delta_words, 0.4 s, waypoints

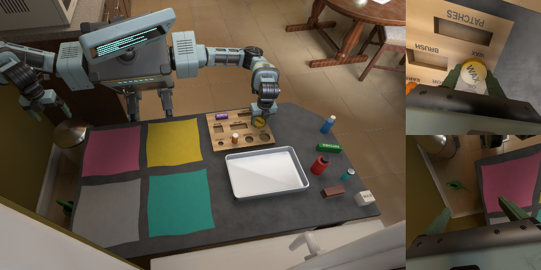R -612 713 608, 0 100 0, 99 0 16, 110. L 260 885 707, 0 100 0, 99 0 16, 55. Base. Camera 925, -1 81 58, 100 1 0

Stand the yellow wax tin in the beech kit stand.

R right 0 L down 2 tipaway 0 open 17
